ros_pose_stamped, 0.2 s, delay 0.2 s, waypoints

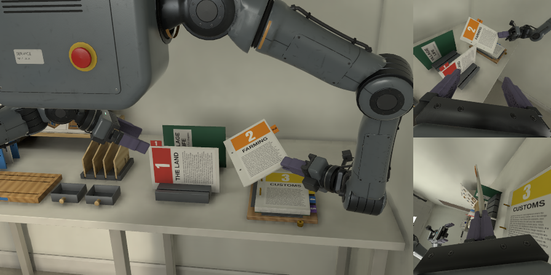R 328 -395 133, 60 80 -5, 39 -35 -86, 4. L 224 -16 238, 39 -73 -56, -88 -47 0, 94. Base. Camera -711 -369 673, 90 17 -41, 17 -98 -4
right_pose: {position: {x: 0.3275, y: -0.3947, z: 0.1330}, orientation: {x: -0.725, y: 0.037, z: -0.385, w: 0.570}}
right_gripper: {position: 0.0042}
left_pose: {position: {x: 0.2239, y: -0.0163, z: 0.2380}, orientation: {x: 0.758, y: -0.454, z: 0.402, w: 0.240}}
left_gripper: {position: 0.0940}
base: {forward: 0.0000, left: 0.0000, turn_left: 0.000}

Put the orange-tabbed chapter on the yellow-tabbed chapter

right_pose: {position: {x: 0.2935, y: -0.4204, z: 0.1194}, orientation: {x: -0.695, y: 0.185, z: -0.371, w: 0.587}}
right_gripper: {position: 0.0002}
left_pose: {position: {x: 0.2238, y: -0.0160, z: 0.2381}, orientation: {x: 0.759, y: -0.453, z: 0.402, w: 0.239}}
base: {forward: 0.0000, left: 0.0002, turn_left: 0.000}
